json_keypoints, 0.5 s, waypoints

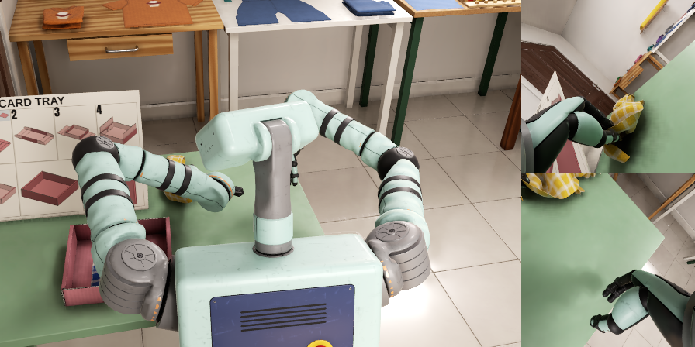R 599 -147 70, -62 -1 -78, 78 4 -62, 34, tips 13 16 105, 18 63 106, 3 63 106. L 634 120 46, 47 20 -86, -79 -34 -51, 0, tips 12 -33 105, 17 -42 105, 3 -40 106. Base. Camera -636 157 972, 81 -14 -57, -16 -99 3
{"right": {"points": [673.7, -145.1, 163.6, 578.2, -148.0, 86.2, 620.3, -145.8, 52.9], "thumb": [12.8, 16.5, 104.8], "index": [17.7, 62.7, 105.6], "middle": [3.3, 63.0, 105.7]}, "left": {"points": [577.9, 96.1, 149.6, 626.2, 116.1, 41.1, 642.0, 123.0, 51.3], "thumb": [12.4, -33.3, 105.1], "index": [16.6, -41.5, 105.2], "middle": [3.1, -39.7, 105.9]}, "base": [0.0, 0.0, 0.000]}

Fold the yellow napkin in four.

{"right": {"points": [651.3, -156.1, 183.7, 570.2, -158.1, 90.9, 619.4, -152.5, 64.7], "thumb": [12.9, 15.2, 104.8], "index": [17.7, 63.7, 105.6], "middle": [3.3, 63.9, 105.6]}, "left": {"points": [565.2, 79.6, 174.2, 612.8, 96.4, 64.9, 629.2, 102.3, 74.8], "thumb": [13.8, -48.6, 99.7], "index": [16.3, -32.3, 101.5], "middle": [4.0, -33.5, 102.4]}}
